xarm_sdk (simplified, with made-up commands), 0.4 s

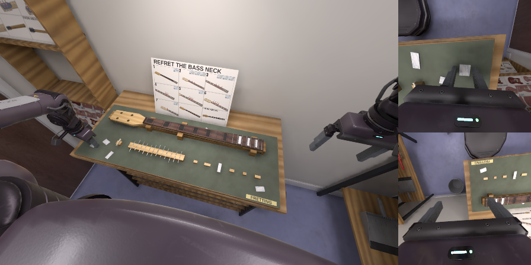R 420 -291 305, 0 0 -100, 0 100 0, 110. L 361 635 27, 0 0 -100, 14 99 0, 38. Base. Head 16 54. Camera 125 22 675, 56 16 -82, 27 -96 0
right.set_servo_cartesian([419.7, -290.7, 304.6, -180.0, -0.1, 180.0])
right.set_gripper_position(850)
left.set_servo_cartesian([361.2, 634.5, 27.5, 180.0, -0.1, 172.1])
left.set_gripper_position(292)
base.move(0.0, 0.0, 0.0)
head.move(15.6, 54.4)

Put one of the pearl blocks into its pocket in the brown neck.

right.set_servo_cartesian([419.9, -290.8, 304.5, -180.0, -0.1, 180.0])
left.set_servo_cartesian([361.4, 634.4, 27.4, 180.0, -0.1, 172.1])
left.set_gripper_position(0)
base.move(-0.1, 0.2, 0.0)
